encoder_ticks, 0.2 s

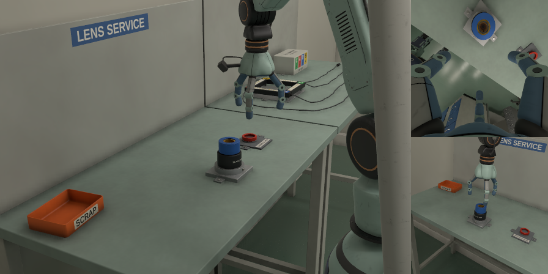R joints 37 12 103 6 58 41, 361 -267 194, 0 -1 -100, 17 -99 1, 114, tips 0 -65 147, 56 32 147, -56 32 147. Torso joints 261. Base. Camera -167 901 590, 47 -81 -35, -87 -50 -2
2464,2184,3219,2111,2706,2516,114,0,-65,147,56,32,147,-56,32,147,261,0,0,2048

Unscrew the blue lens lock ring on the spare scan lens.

2425,2216,3206,2110,2684,2844,114,0,-65,147,56,33,147,-56,33,147,261,0,0,2048
